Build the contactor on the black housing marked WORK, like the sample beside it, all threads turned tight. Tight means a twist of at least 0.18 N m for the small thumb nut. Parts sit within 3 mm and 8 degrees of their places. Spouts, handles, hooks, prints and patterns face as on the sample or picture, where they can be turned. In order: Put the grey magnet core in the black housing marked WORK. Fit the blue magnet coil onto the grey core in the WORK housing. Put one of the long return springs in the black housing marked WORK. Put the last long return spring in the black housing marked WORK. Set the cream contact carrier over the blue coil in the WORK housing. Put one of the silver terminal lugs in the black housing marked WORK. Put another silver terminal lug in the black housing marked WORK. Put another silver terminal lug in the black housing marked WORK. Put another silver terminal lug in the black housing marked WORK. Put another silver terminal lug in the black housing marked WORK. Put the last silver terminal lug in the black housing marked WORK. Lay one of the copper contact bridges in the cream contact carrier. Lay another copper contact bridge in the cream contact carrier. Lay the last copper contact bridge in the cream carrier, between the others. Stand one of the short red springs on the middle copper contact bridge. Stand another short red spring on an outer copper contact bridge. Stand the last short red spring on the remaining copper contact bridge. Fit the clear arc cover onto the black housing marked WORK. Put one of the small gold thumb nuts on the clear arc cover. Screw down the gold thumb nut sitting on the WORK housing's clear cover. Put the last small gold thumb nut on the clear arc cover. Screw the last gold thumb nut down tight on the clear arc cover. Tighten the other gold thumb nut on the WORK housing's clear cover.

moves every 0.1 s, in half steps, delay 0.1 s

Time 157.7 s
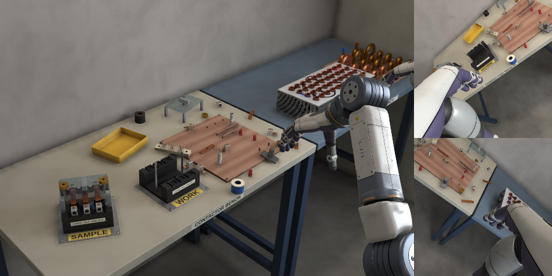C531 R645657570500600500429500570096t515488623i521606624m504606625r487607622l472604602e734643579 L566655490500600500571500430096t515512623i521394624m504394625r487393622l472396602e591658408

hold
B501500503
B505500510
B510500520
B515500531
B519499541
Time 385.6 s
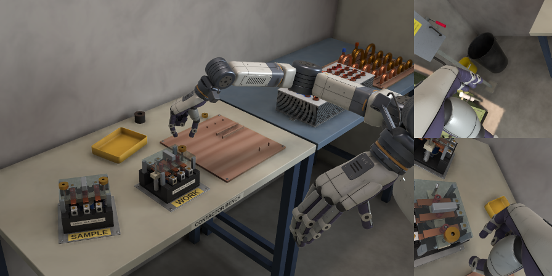C531 R490695580500600500400500500021t515521624i515572626m506543575r490540566l479539559e586664619 L555630399500600500599500517096t515512623i521394624m504394625r487393622l472396602e636633372

R524528624
R523528622
R521528618e549502534
R521530618e543500528
R521532621e538502522
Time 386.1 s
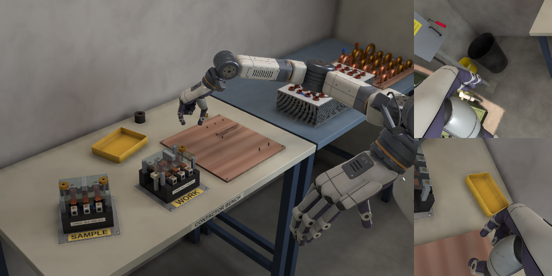C531 R495701609500600500400500500024t515520624i515574626m506543575r490540566l479539559e599666629 L555630400500600500599500517096t515512623i521394624m504394625r487393622l472396602e636633372

R521532621e531504518
R521532618
R521534618
R523536619
R523538619
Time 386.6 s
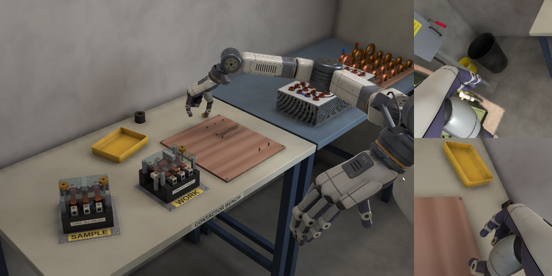C531 R500708638500600500400500500024t515520624i515574626m506543575r490540566l479539559e606667633 L555630400500600500599500517096t515512623i521394624m504394625r487393622l472396602e636633372

R521538618500500500500
R519536607
R515534582
R510526554
R504514527
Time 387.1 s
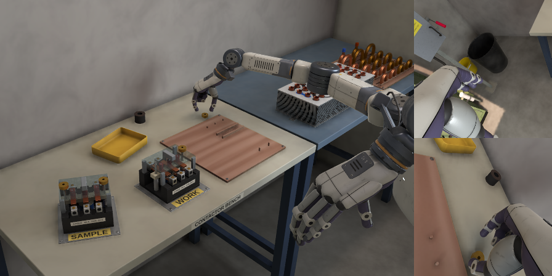C531 R505717664500600499400500500024t515520624i515574626m506543575r490540566l479539559e603670632 L555630400500600500599500517096t515512623i521394624m504394625r487393622l472396602e636633372

R501504510
hold
R500500500
hold
R500508500t500503500i500496499
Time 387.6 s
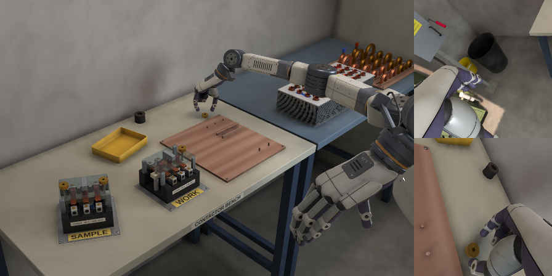C531 R506719668500600500400500500024t515520624i515574626m506543575r490540566l479539559e601671631 L555630400500600500599500517096t515512623i521394624m504394625r487393622l472396602e636633372

R500520500t500507499i500492498m500500498r500500499l500501499
R499530501t500502500i500497500m500500499r499500500l500501500
R500532503t500505499i500496499m500500499r500500499l500500499
R500524500t499500500i500501500m500500501r500500501l500500501
Rt500505499i500496499m500500499r500500499l500500499
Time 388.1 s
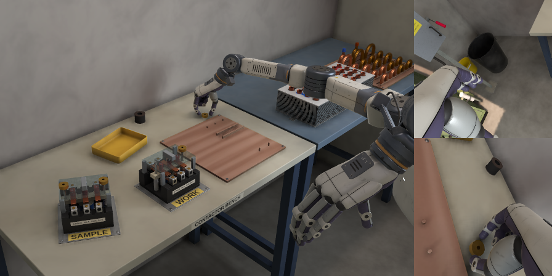C531 R506724668500600500400500500016t515525624i515568625m506543573r490540565l479539559e600672630 L555630400500600500599500517096t515512623i521394624m504394625r487393622l472396602e636633372

R500502500t500499500i500500501m500500501r500500501l500500501
Rt500504500i500496500m500500499r500500499l501500499
Rt500501501i500498501m500500501r500500501l501500501
Rt500502501i500497500
Rt500503500i500497500l500500501
Rt500504500i500495500
Rt500502499i500498499
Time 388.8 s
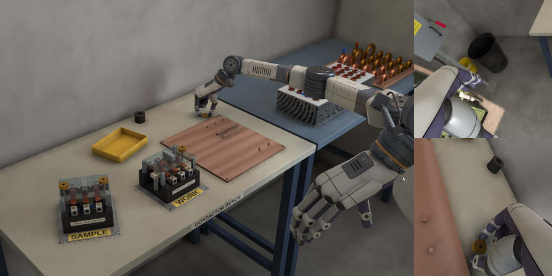C531 R506725668500600500400500500011t515528624i516565625m506543574r490540566l479539560e600673630 L555630400500600500599500517096t515512623i521394624m504394625r487393622l472396602e636633372

Rt500506498i500494498m500500499r500500498l500500499
Rt501511497i501490497m500500497r500500497l501500497
hold
R500490497m500500497r500500497l501500497
R499472493500498500500i502490497m500500497r500500497
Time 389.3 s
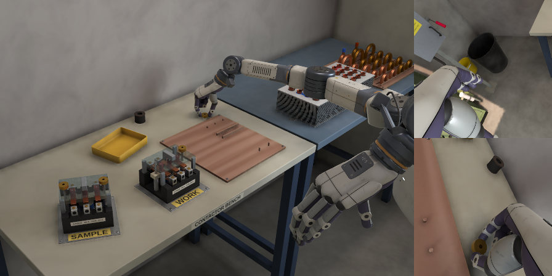C531 R506725668500600500400500500009t515529624i515564625m507543571r490540563l479539557e600673630 L555630400500600500599500517096t515512623i521394624m504394625r487393622l472396602e636633372

R491456473500494500500m500500497l500500498
R482444440500490500500m500500497r500500497l500500498
R474446409500488500500e510480510
R470448393500486500500t501511497m500500497r500501497l500501498e506478506
R467456385500486500500
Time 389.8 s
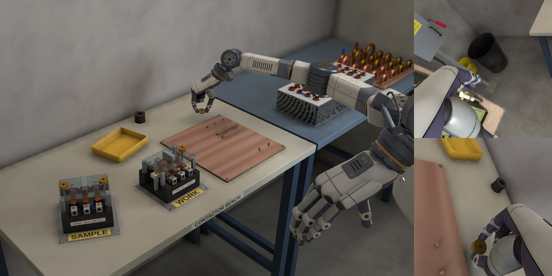C531 R502714656500600500400500493009t515529624i516564625m507543567r490540559l479539554e602670631 L555630400500600500599500517096t515512623i521394624m504394625r487393622l472396602e636633372

R466460383500486500500m500500497r500501498l500501498
R465464382500486500500
R465466385500486500500
R465468382499484499500m500501499r499501499l500501499
R465468382499484499500
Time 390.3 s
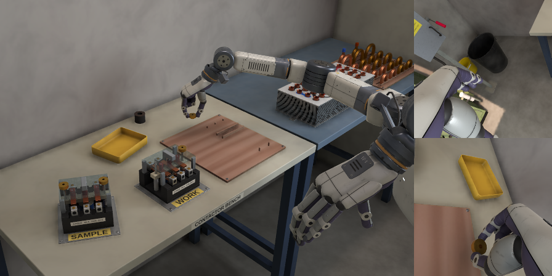C531 R495706631500600501401500483009t515529624i516564625m507544564r490541557l478541552e599667630 L555630400500600500599500517096t515512623i521394624m504394625r487393622l472396602e636633372

R466470383499486499500e458490471
R465472382499486501500r500501499e455488468
R466472383500486500500e454486461
R466472380500484500500
R466474380500486500500
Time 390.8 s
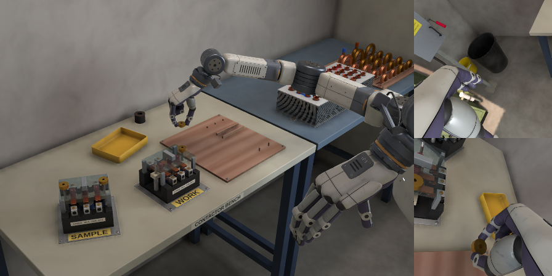C531 R487699603500600500404500471010t515529624i516564625m507544563r490543556l478542551e589665622 L555630400500600500599500517096t515512623i521394624m504394625r487393622l472396602e636633372

R465474382499486501500
R465476382500486500500
R465476382500486500500
R465478379500486500500e449480427
R466478380500486500500
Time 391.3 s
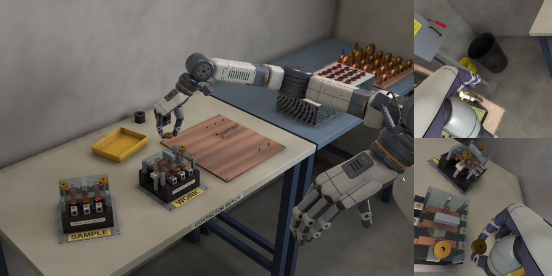C531 R477693571500600500409500459010t515529624i516564625m507544563r490543556l478542551e576663608 L555630400500600500599500517096t515512623i521394624m504394625r487393622l472396602e636633372

R467488387501486501500
R470500396500486503500
R478518425
R487534460500496500500
R496534490
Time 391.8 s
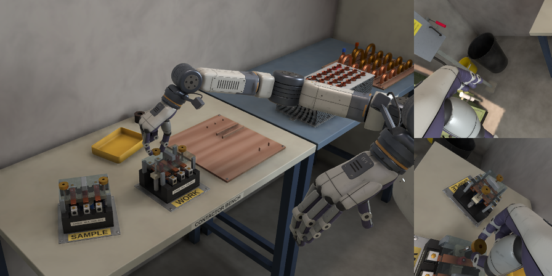C531 R471692548500600500413500450010t515529624i516564625m507544563r490543556l478542551e566660590 L555630400500600500599500517096t515512623i521394624m504394625r487393622l472396602e636633373

hold
hold
hold
hold
R500500500
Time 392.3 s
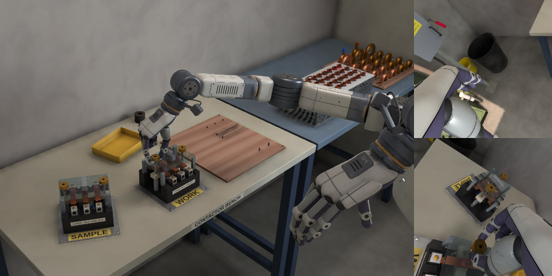C531 R470696547500600500414500450010t515529624i516564625m507544563r490543556l478542551e565662590 L555630400500600500599500517096t515512623i521394624m504394625r487393622l472396602e636633373

hold
hold
hold
R501500501
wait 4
R499502499499500501500
R499506499497498503500
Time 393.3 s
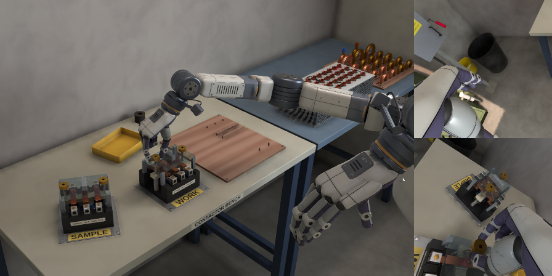C531 R471696548500600500413500450010t515529624i516564625m507544563r490543556l478542551e565663590 L555630400500600500599500517096t515512623i521394624m504394625r487393622l472396602e636633373

R500510500
R501512501
R501512499
R501512499
R500510500
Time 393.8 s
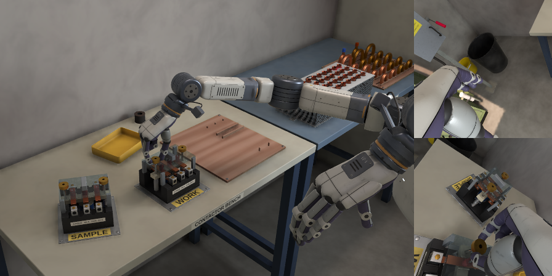C531 R470698548499600499414499449010t515529624i516564625m507544563r490543556l478542551e566664591 L555630400500600500599500517096t515512623i521394624m504394625r487393622l472396602e636633373

hold
hold
R500502500
hold
hold
R499502499
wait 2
R500502500500536500500
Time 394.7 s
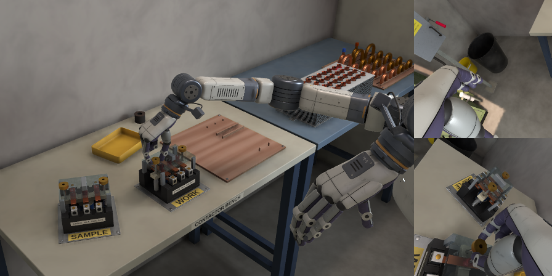C531 R471698547499600499414498449010t515530624i516564625m507544563r490543556l478542551e566664591 L555630400500600500599500517096t515512623i521394624m504394625r487393622l472396602e636633373

R500502500501572499500
R500502500501598499500e496494493
R500502500501610499500
R499502499501594501500t501505499i500495499
R499500499501554501500t500499500i500499500
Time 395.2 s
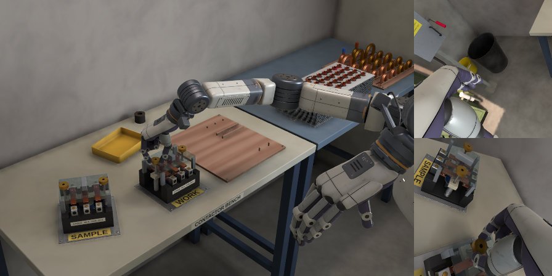C531 R471699547500600500401500511009t514530624i516564625m507544563r490543556l478542551e565663590 L555630400500600500599500517096t515512623i521394624m504394625r487393622l472396602e636633373

Rt500498500i500502500
Rt501497500i501503500
R501502501500500500500i500503500
Ri500501500
R496500487t500499500i499501500m500499504r500498502l500499501
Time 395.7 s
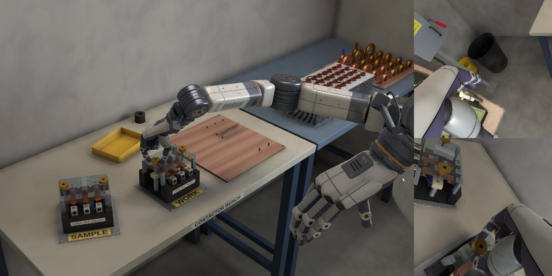C531 R471699547499600501403499526015t515526624i516567625m507544563r490543556l478542551e564662586 L555630400500600500599500517096t515512623i521394624m504394625r487393622l472396602e636633373

R490498463499500499500t500498500m500499507r500498506l501498505
R494498456499496499500t501501500i500499500m499499510r500498510l501498508
R512500475499488499500t501506499i501494499m499500506r500500506l501499506
R522500509500482500500t501501500i500499500m500501504r500500504l500500504
R516500537500480500500t500504499i500496499m500501501r500500501l500500501
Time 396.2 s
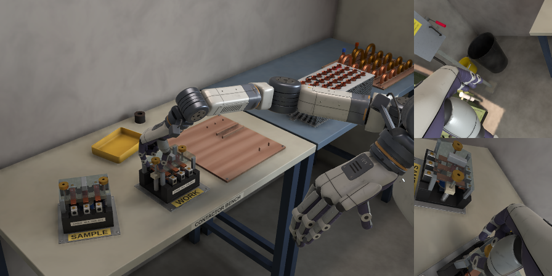C531 R470699541500600500403500523013t515527624i516566625m506543572r490540564l479539558e563662582 L555630399500600500599500517096t515512623i521394624m504394625r487393622l472396602e636633373

R509500550500478500500t500499500i499501500m500500501r500500501l500500501
R509502553500478500500t500503500i500495499m500500499r500500499l500500499
R506502555500480497500t500507499i500489498m500500497r500500497l501500497
R491500542499480499500t500508498i501485496m500500497
R474500519500480500500t500507498i501487497m500500497r500500497
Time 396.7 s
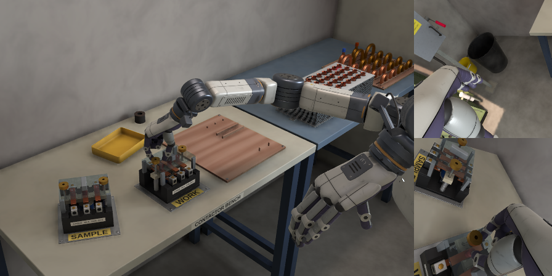C531 R473699552500600500400500504005t515533623i516563625m506544571r490540564l479539557e567664594 L555630400500600500599500517096t515512623i521394624m504394625r487393622l472396602e636633373

R465500495500480500500t501505499i501494499m500500497r500500497l501500498
R475502474500480500500m500500497l500500498e487492469 Le500500500
R492500463500478500500t499491503i498509503m500500505r500501504l500500503
R505498453500478500500t500489503r500501504l499501504
R506500442500478500500t504489503
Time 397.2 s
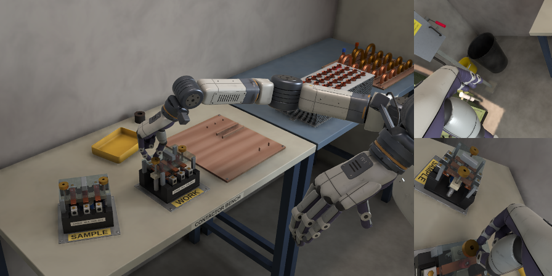C531 R468699551500600500401500489000t512537622i517556624m506543569r490540561l479539555e565664589 L555630400500600500599500517096t515512623i521394624m504394625r487393622l472396602e636633373

R511502442500480500500t507493502r500500502l500500502
R524502455499478501500t510501501i500501500
R531502487500480500500t508506500r500499501
R532500516500480500500t502505499
R519498532500480500500t499504499
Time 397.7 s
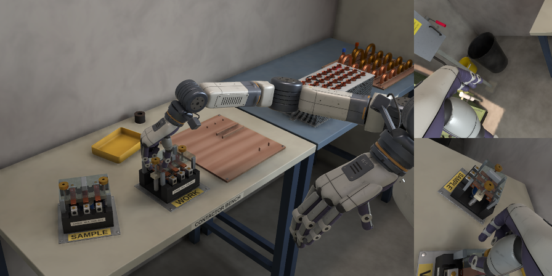C531 R473699541500600500405500469014t517525625i515564626m506544574r490540566l479539560e565665589 L555630399500600500599500517096t515512623i521394624m504394625r487393622l472396602e636633373

R496500537499478499500
R481502541499482499500
R479502550
R482504551500498500500
R477504536i500495499
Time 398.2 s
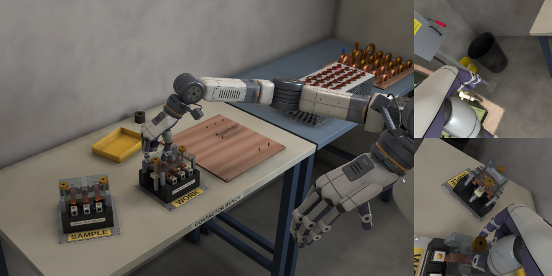C531 R472699548500600500410500457013t515528624i515569626m506544574r490540566l479539560e566666592 L555630399500600500599500517096t515512623i521394624m504394625r487393622l472396602e636633373

R472502508i500495499
R471498481i500499500
R485500467
R509500463
R522500462e502500514
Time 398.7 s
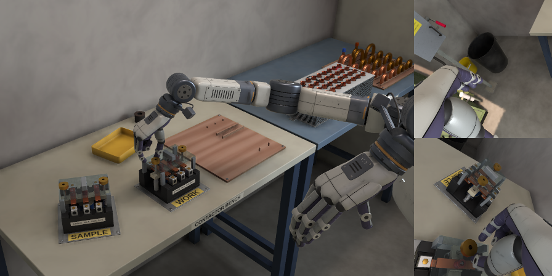C531 R466699550501600500410501457011t513528624i515565626m506544574r490540566l479539560e564665586 L555630399500600500599500517096t515512623i521394624m504394625r487393622l472396602e636633373

R521500452e501498504
R518498452t507503500e501496501
R525500462t508507500
R527500491t506509499
R528502518t501503500
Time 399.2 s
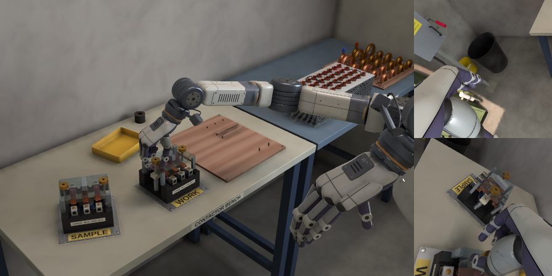C531 R472699541500600500410500457011t516528625i515565626m506544574r490540566l479539560e565665588 L555630399500600500599500517096t515512623i521394624m504394625r487393622l472396602e636633373

R515500533t499500500
R492500535t498498500
R478500538
R479502548t499499500
R482502551
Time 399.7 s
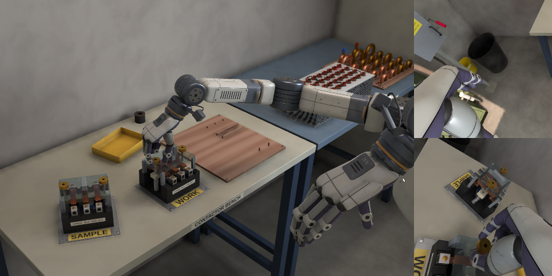C531 R473699546500600499410500457011t516529624i516567626m506544574r490540566l479539560e566666593 L555630399500600500599500517096t515512623i521394624m504394625r487393622l472396602e636633373

R477502536i499495498
R472502508i500494498
R471500481i500499500
R487500469
R508500465
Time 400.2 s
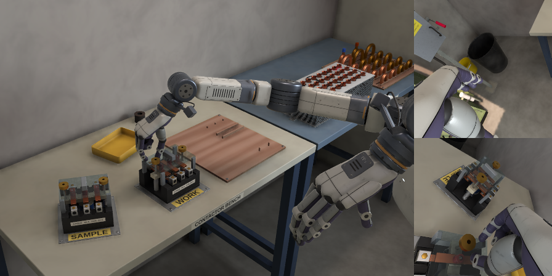C531 R466699551501600499410500457011t515528625i515564625m506544574r490540566l479539560e564665588 L555630400500600500599500517096t515512623i521394624m504394625r487393622l472396602e636633373

R522500462
R520500451
R520500451t507503500e498498504
R525500462t508507499e508498517
R530500491t506510499e513500534
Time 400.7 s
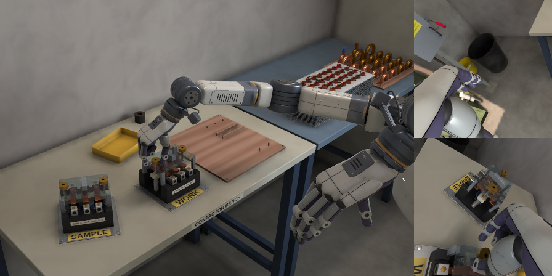C531 R470699542500600500410500457014t514525625i515565626m506544574r490540566l479539560e564666587 L555630400500600500599500517096t515512623i521394624m504394625r487393622l472396602e636633373

R528502518t501502500
R513500531t499500500
R491500537t498498500
R479500539
R480502549
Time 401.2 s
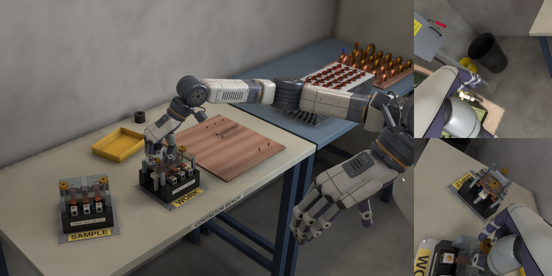C531 R473699546500600499410500457011t516529624i516566626m506544574r490540566l479539560e567666593 L555630400500600500599500517096t515512623i521394624m504394625r487393622l472396602e636633373

R482504551
R475504535i500494498
R470500506
R472498480i500499500
R487500469
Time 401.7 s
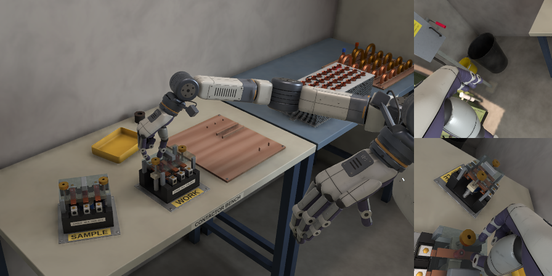C531 R468699553501600499410500457010t515529624i515564625m506544574r490540566l479539560e565666590 L555630400500600500599500517096t515512623i521394624m504394625r487393622l472396602e636633373

R508500465
R519500462
R520500451
R520500451t507503500e500498506
R526500461t509508500e507498519
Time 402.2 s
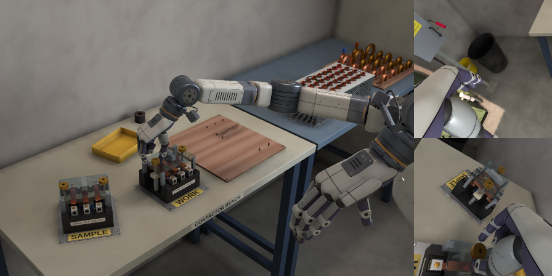C531 R469699545500600500410500457018t510521625i515565626m506544574r490540566l479539560e564666587 L555629401500600500599500517096t515512623i521394624m504394625r487393622l472396602e636633373

R530500491t506510499
R529502516t501503500
R513502534t498499500
R491502537
R479500539
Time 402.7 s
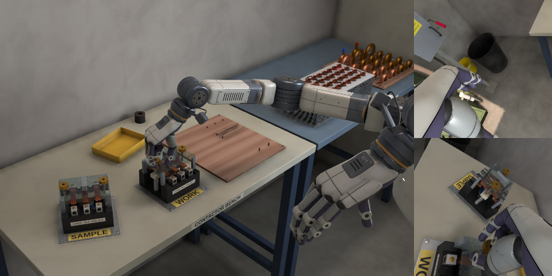C531 R474699545500600500410500457010t516530625i515565626m506544574r490540566l479539560e567666593 L555630400500600500599500517096t515512623i521394624m504394625r487393622l472396602e636633373

R480502549i499500500
R482502551i499498499
R475502538i499494499
R476502512i500494499
R483500497i500498500
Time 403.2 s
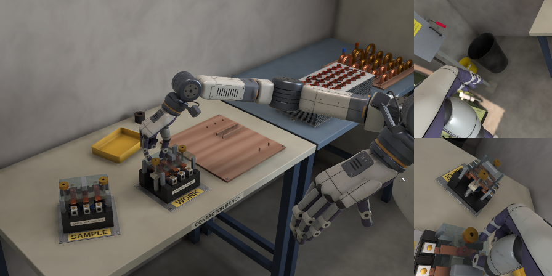C531 R469699554501600499410500457011t515529625i515565626m506544574r490540566l479539560e566666592 L555630401500600500599500517096t515512623i521394624m504394625r487393622l472396602e636633373

Ri500500499
Ri500502500
hold
hold
hold
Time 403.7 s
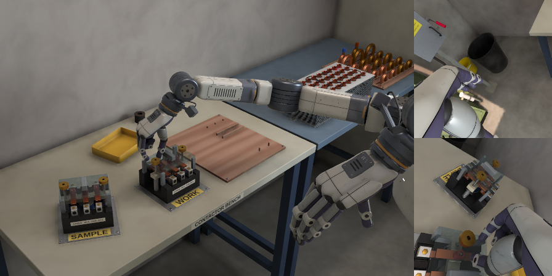C531 R468699553500600500410500457011t515529625i515565625m506544574r490540566l479539560e565666590 L555630400500600500599500517096t515512623i521394624m504394625r487393622l472396602e636633373

R499500499
R499500499
hold
hold
hold
R492498488
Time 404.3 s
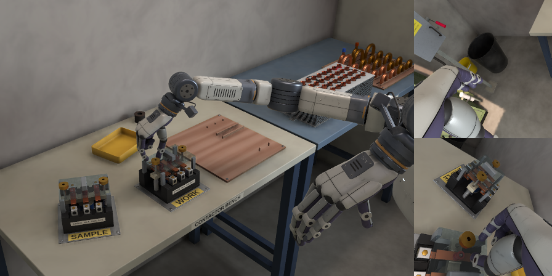C531 R468699553500600500410500457011t515529625i515565625m506544574r490540566l479539560e565666589 L555630400500600500599500517096t515512623i521394624m504394625r487393622l472396602e636633373

R488496478
R501496466
R516498462501498501500
R522498454
R518498449t506502500e499498501
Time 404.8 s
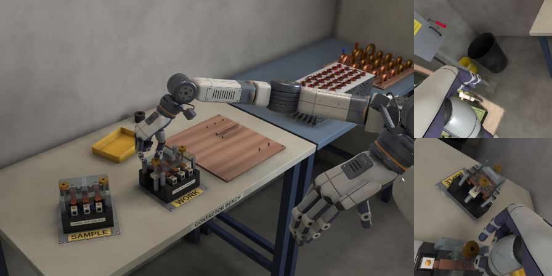C531 R467699548500600500410500457012t510527624i515565625m506544574r490540566l479539560e564665587 L555630400500600500599500517096t515512623i521394624m504394625r487393622l472396602e636633373

R524500455t508506499e504498510
R529500475t508510499e509500527
R530502505t503506499e516504537
R522500526t500501500e516504534
R502500534t498499500e507500519
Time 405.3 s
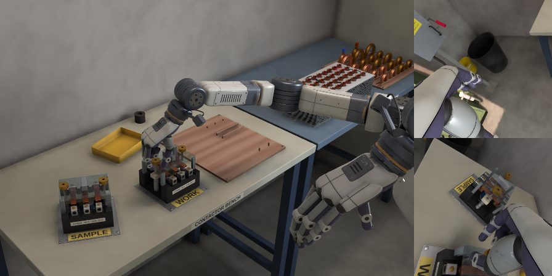C531 R473699541500600500410500456009t517530624i515565625m506544574r490540566l479539560e566666591 L555630399500600500599500517096t515512623i521394624m504394625r487393622l472396602e636633372

R484502538
R478502541t499499500
R480502552i499499500
R479502545
R473502523i500494499
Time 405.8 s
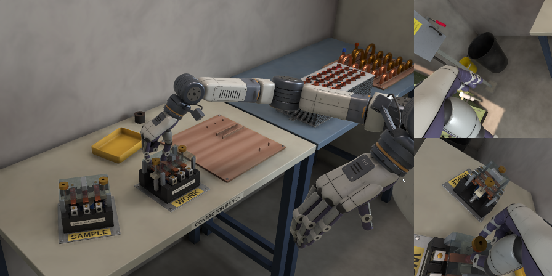C531 R471699550500600500410500456013t515529624i515570626m506544574r490540566l479539560e567666593 L555630399500600500599500517096t515512623i521394624m504394625r487393622l472396602e636633373

R470498492
R477500473i500499500
R498500466
R518500464
R522498457
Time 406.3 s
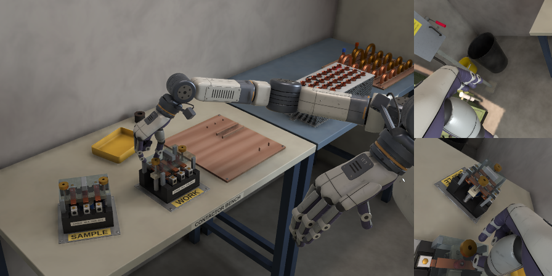C531 R466699549500600500410500456011t513528624i515564626m506544574r490540566l479539560e564665586 L555630399500600500599500517096t515512623i521394624m504394625r487393622l472396602e636633373

R520498448
R521500455t508505500
R527502474t508509499
R530502508t503505500
R523500527t499501500e517500539
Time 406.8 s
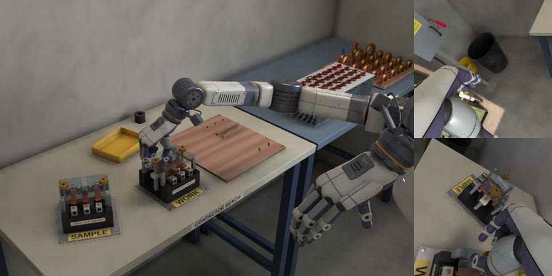C531 R472699541500600500410500456011t516528625i515564626m506544574r490540566l479539560e565666589 L555630399500600500599500517096t515512623i521394624m504394625r487393622l472396602e636633373

R503500535t498499500e509496521
R484500535e503496503
R478502541e499498499
R479502553i499500500
R478502546i499497499
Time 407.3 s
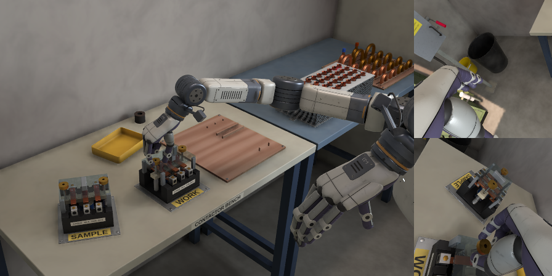C531 R473699546500600500410500456011t516529624i516566626m506544574r490540566l479539560e567666593 L555630399500600500599500517096t515512623i521394624m504394625r487393622l472396602e636633373

R473500523i500494498
R470498492i500498499
R477500473
R498500466
R518500464
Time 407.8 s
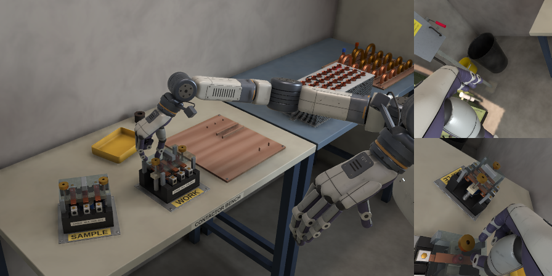C531 R466699551500600500410500456010t515529624i515564625m506544574r490540566l479539560e564665587 L555630400500600500599500517096t515512623i521394624m504394625r487393622l472396602e636633373

R524498458
R520498448t505502500
R521500455t508505500
R527502474t508509499
R530502508t503505499
